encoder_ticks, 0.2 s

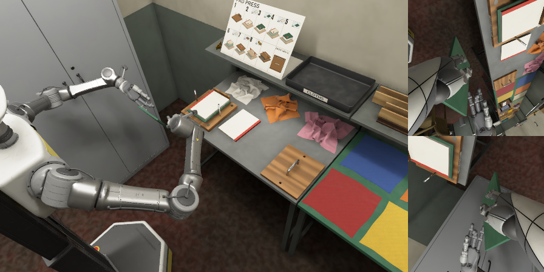R joints 42 45 -47 91 -75 40 -51, 647 -18 1115, 30 94 17, 3 17 -98, 21, tips 30 104 101, 28 155 104, 6 128 133, -15 160 101. L joints 33 53 -36 86 -61 53 -70, 650 153 1116, 26 -95 18, -4 17 98, 21, tips 30 -105 101, 29 -155 105, 6 -128 133, -16 -166 93. Torso joints 850. Base. Camera 152 -925 2050, 39 52 -76, 69 -71 -14
2524,2562,1517,3079,1194,2504,1472,21,30,104,101,28,155,104,6,128,133,-15,160,101,2422,2651,1639,3024,1351,2649,1247,21,30,-105,101,29,-155,105,6,-128,133,-16,-166,93,850,0,0,2048

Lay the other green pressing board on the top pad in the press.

2513,2551,1525,3079,1203,2492,1464,21,30,104,102,28,155,104,6,128,133,-19,157,105,2413,2640,1647,3026,1362,2640,1243,21,31,-104,101,29,-155,104,6,-128,133,-19,-156,105,850,0,0,2048
